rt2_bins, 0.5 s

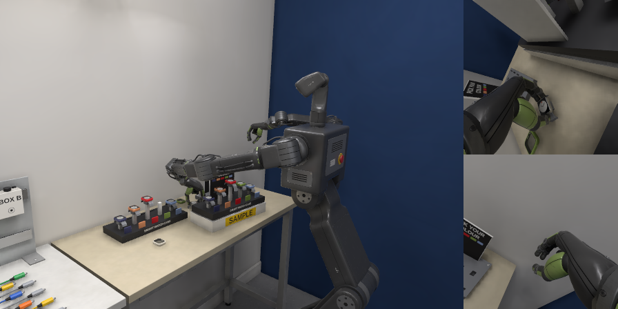R 538 -311 287, 38 0 -93, 93 0 38, 16, tips 15 31 125, 24 62 125, 6 62 125, -10 40 66, -22 39 59. L 571 134 31, 18 -11 -98, 52 85 1, 35, tips 15 -22 124, 24 -71 126, 6 -72 125, -10 -40 62, -21 -40 56. Base. Camera -523 1310 657, 58 -78 -23, -80 -60 3

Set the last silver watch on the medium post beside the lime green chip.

0 128 128 128 128 128 128 212 128 128 128 128 128 128 128 128 128 128 128 128 128 128 128 128 129 137 128 128 133 201 128 128 128 128 128 128 128 128 128 128 127 125 127 128 126 128 128 128
